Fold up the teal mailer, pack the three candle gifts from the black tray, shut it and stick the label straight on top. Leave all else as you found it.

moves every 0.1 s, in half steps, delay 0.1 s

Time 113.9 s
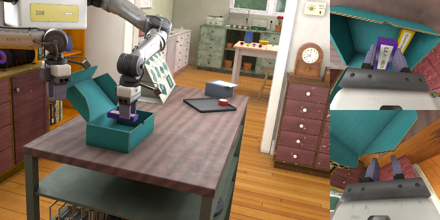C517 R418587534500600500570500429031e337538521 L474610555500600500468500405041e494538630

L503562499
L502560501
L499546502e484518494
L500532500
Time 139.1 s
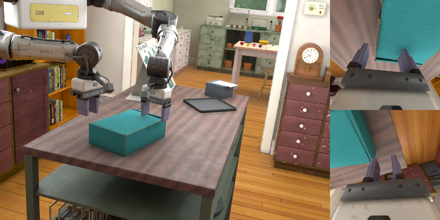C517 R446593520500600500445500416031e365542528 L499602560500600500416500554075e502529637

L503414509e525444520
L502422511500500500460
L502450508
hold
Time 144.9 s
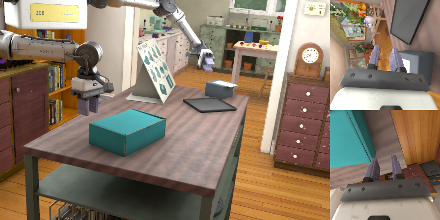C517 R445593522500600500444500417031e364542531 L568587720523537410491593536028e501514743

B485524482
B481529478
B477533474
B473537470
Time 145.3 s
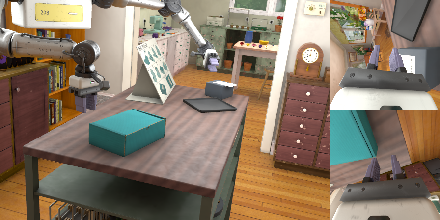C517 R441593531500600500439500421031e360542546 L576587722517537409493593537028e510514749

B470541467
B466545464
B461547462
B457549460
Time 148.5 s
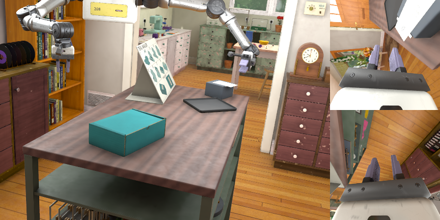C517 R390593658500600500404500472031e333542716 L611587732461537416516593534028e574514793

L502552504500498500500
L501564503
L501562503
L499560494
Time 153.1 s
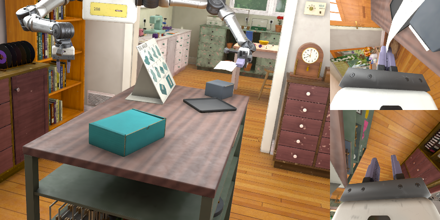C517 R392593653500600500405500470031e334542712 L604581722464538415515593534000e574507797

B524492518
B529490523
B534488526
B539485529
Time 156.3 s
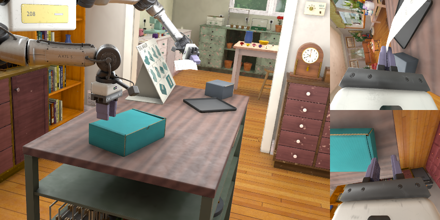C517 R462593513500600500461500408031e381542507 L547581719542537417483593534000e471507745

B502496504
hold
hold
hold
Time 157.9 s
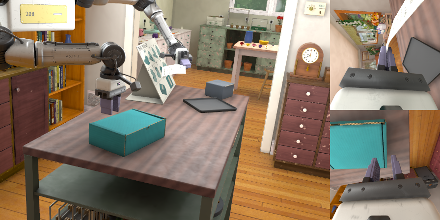C517 R463593531500600500456500410031e383546509 L529579666521518404510597521000e472509742

R500500546 L448492359488522485500
R501500544502504501500 L449494362490522486500
R503498546502504501500 L450494360490522486500
R501498544500506500500 L450494360488524485500e546540439
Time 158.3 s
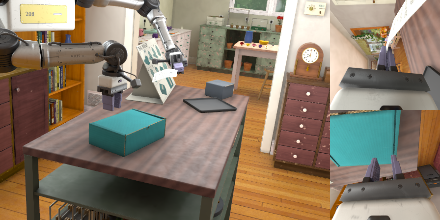C517 R463593539500600500454500411031e386548512 L520578640509511401522597512000e480517734

R500500546 L449494362488524485500e548540429
R500500546500504500500 L449492362488522485500e546544420
R500500546500504500500 L449494362490522486500e541546417
R500500546500504500500 L449496362490522486500e538550408
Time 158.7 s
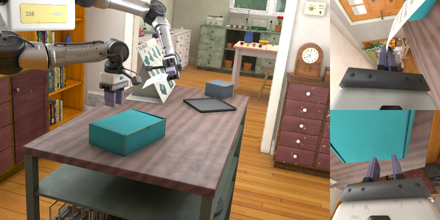C517 R463593550500600500451500413031e388550515 L508576606490502400535594498000e490526717

R500500546500504500500 L450496363490522486500e536546396
R501500544502504501500 L450494363488522485500e531542390
R502500547502504501500 L447494363488522485500e526536383
R501498544500506500500 L446498365488520485500e518536377
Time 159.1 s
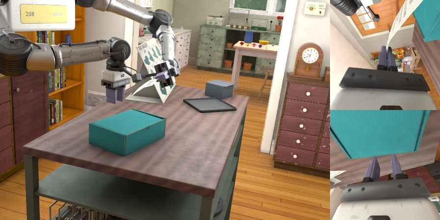C517 R463593559500600500448500415031e392552519 L498575580476496403542589486000e497535694

R500498546 L443512370484516484500e501552377
R501500542500504500500 L441528383477510484500e482566387
R505506525 L459540429480504487500
R509512504 L486542478486500488500
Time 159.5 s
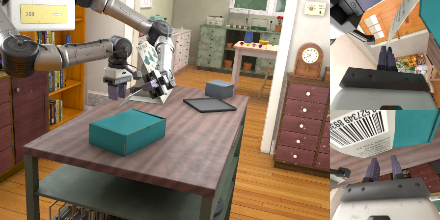C517 R463593566500600500446500416031e395553523 L487580556467486407550581470000e496547671

R514514493 L506540502490498483500
R516512491 L508536503488500478500
R512512489 L504528498486500471500
R512512489 L504520498485500468500
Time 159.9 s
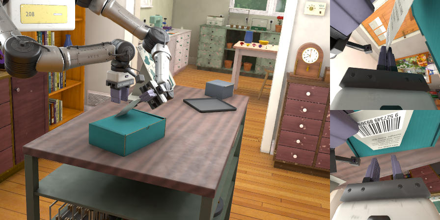C517 R466596565500600500446500416031e395553524 L488587556464483408562569463000e492552667

R513514492 L500514500485500466500
R514512493 L499514502485502466500
R513512492 L499512502487502472500e496502488
R510510492 L500508500490502479500
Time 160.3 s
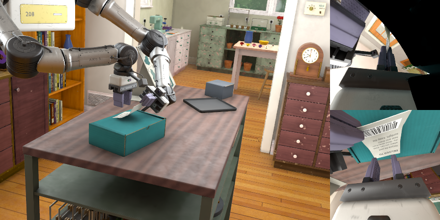C517 R469599563500600500446500416031e396553526 L488590556459483410577546456000e491554665

R506506494 L500504500493500486500
R504504498 L500504500497500491500
hold
hold
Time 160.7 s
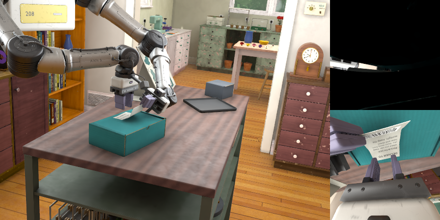C517 R470600562500600500446500416031e397553526 L488591556458483411579540455000e491555664

hold
hold
R506516499
R508530498 L502498501500502500500
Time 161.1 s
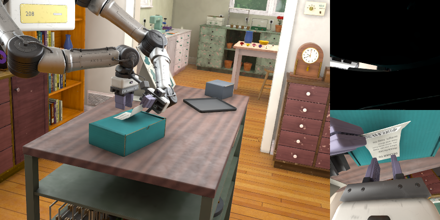C517 R471602562500600500446500416031e397554527 L488591556458483411579541455000e491555664

R506534499
R501528498e501504503 L499500502
R501524498 L494500501
R501518498 L493500503
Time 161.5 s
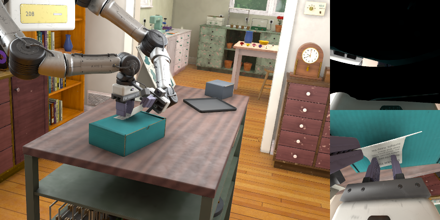C517 R471607562500600500446500416030e397555528 L488591556457483411579541454000e491554664

R500512500 L495500504
R499514502 L498502503500500500516
R499514502498502496500 L498502503
R497514501494502494500 L498502503
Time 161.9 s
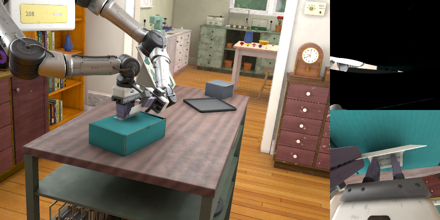C517 R471608562501600500445501416030e397556528 L487591557457482411579540454004e491555665

R497514501493500493500 L501502506
R497512501494500494500 L506498506
R496514502498500499500 L508498513
R496514502504500505500 L514498519
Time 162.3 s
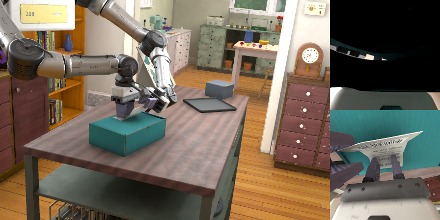C517 R471608562504600497445500416031e396556528 L488591558457483411579541454016e491554666

R496514502506500509500 L523496527
R497510501506500509500 L533494534502500501540
R497494501504500505500 L545488537510498509540
R502480497501500503500 L553482536518498517540e523460527
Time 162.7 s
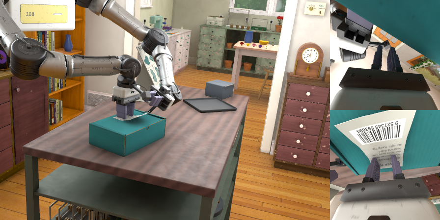C517 R471608562498600501445500416031e398556529 L495589565458485411578544456016e493551671

R531478480499500497500 L560478533522498522540e523452527
R559490463497500493500 L564476531522496522540e520456523
R546508471 L563478532522496522540
R517520490 L559480535522496522540
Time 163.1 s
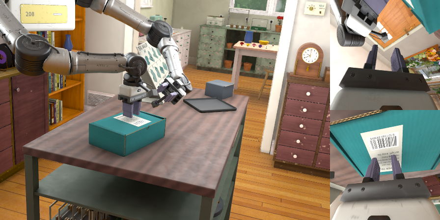C517 R480606557500600500445500416031e402552531 L510584573462493408569564467049e497542676

R500524500 L558482536523496523535
R498520499 L555482532523496520500
R500512500503500507500 L535488519514498512500
R500508500507500512500 L514496507
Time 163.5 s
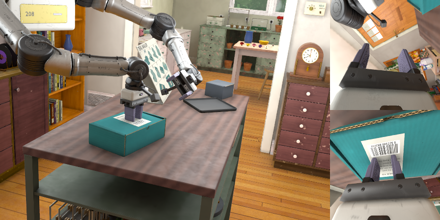C517 R480608557496600502446500416030e403552533 L519581579465501406561576477080e500535680

R500494500504500505500
R505480496498502496500
R532478478496502492500
R555492462496500492500
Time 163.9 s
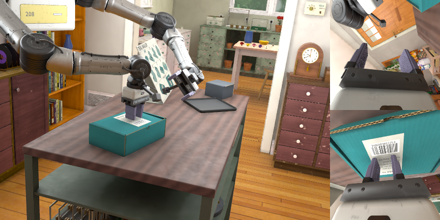C517 R484605554498600501445500417031e405550533 L519581579465501406561576477080e500535680

R543508471
R517518490
R500522500498500499500
R499520502500500500500
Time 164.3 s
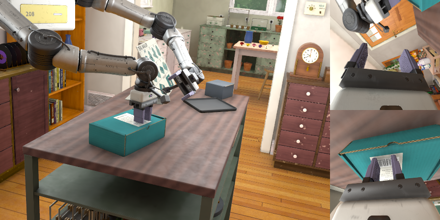C517 R488608551500600500445500416031e408549537 L519581579465501406561576477080e500535680

R501512498503500507500
R501510498507500512500
hold
R497510501
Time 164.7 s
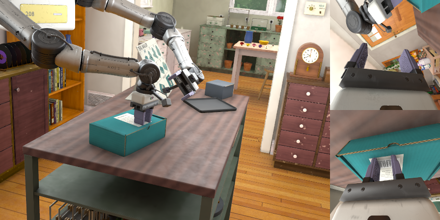C517 R488608551495600503445500416030e411548540 L519581579465501406561576477080e500535680

R497510501502500501500
hold
hold
R497492501
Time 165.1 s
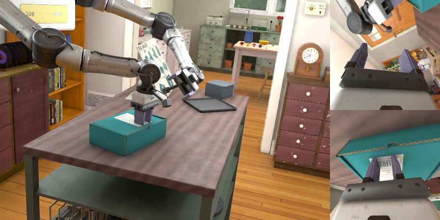C517 R488608551494600504445500416030e411548540 L519581579465501406561576477080e500535680

R494470501500500500540e496486478
R486430503496500495540
R472400503492500490540
R448398499494500491540
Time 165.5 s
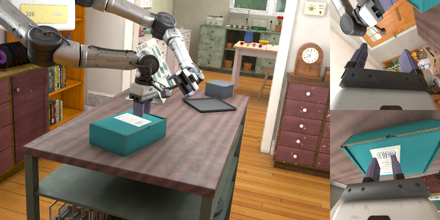C517 R484593552499600500445500416038e407545531 L519581579465501406561576477080e500535680

R427408494498500496540
R423418492500500500540
R432430493502500501538
R455452496
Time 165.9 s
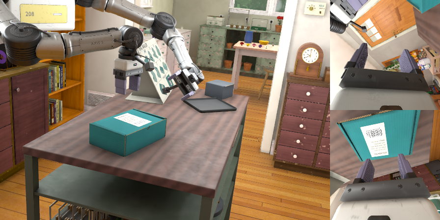C517 R470578550501600500445500416070e396542517 L519581579465501406561576477080e500535680

R472474498
R487488501
R496496499
hold
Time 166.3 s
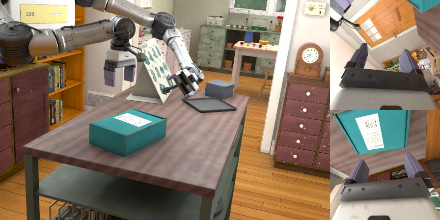C517 R467574550500600500445500416090e394542515 L519581579465501406561576477080e500535680

hold
hold
hold
hold
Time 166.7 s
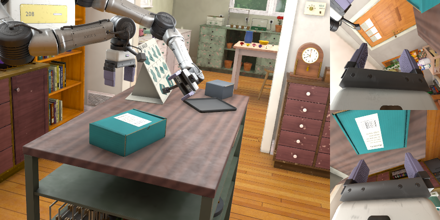C517 R467574550500600500445500416090e394542515 L519581579465501406561576477080e500535680

hold
hold
hold
hold
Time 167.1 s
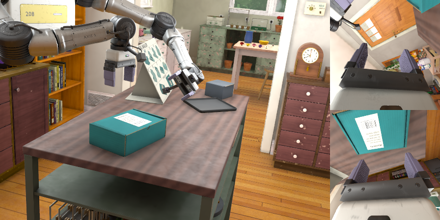C517 R467574550500600500445500416090e394542515 L519581579465501406561576477080e500535680

done
